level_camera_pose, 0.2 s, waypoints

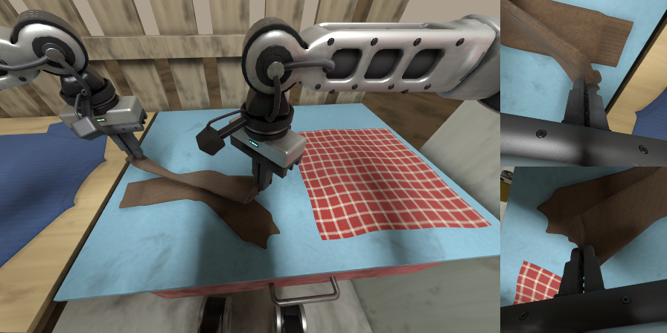R 22 259 211, 0 100 0, -71 0 70, 4. L -261 257 295, -2 99 11, -98 0 -18, 3. Base. Head 3 46. Camera 504, 0 72 70, 100 0 0
R506565303500600500429500570004 L435564324498599511402500482003 B500500500 E500500

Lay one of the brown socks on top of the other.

R504572297500600500429500570006 L433571318498599510402500481000
